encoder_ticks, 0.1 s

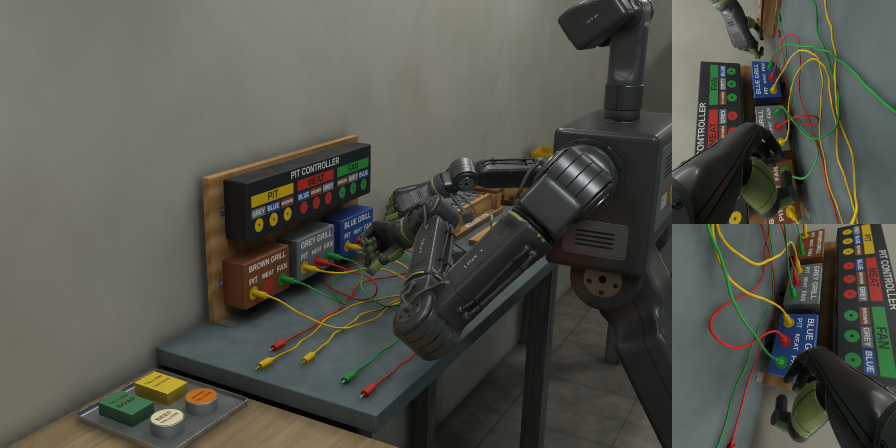R joints 48 56 -57 98 40 -37 -27, 610 -290 92, 64 -35 -69, 50 87 2, 8, tips 18 30 106, 18 64 108, 7 43 74, -10 40 66, -22 39 60. L joints 36 29 -55 125 2 -80 -6, 488 92 107, 61 41 -68, -57 82 -2, 8, tips 18 -30 107, 18 -64 108, 7 -44 74, -10 -40 66, -22 -40 59. Torso joints 468. Base. Camera -276 1438 653, 50 -82 -28, -85 -52 0
2596,2680,1399,3160,2504,1628,1745,8,18,30,106,18,64,108,7,43,74,-10,40,66,-22,39,60,2454,2381,1421,3465,2075,1135,1979,8,18,-30,107,18,-64,108,7,-44,74,-10,-40,66,-22,-40,59,468,0,0,2048

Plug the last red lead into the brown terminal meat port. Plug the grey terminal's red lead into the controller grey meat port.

2581,2657,1437,3138,2414,1558,1844,8,18,30,106,17,64,108,7,43,74,-10,40,66,-21,39,60,2386,2455,1447,3563,2024,1067,2030,8,18,-30,107,18,-64,108,7,-44,74,-10,-40,66,-21,-39,60,468,0,0,2048
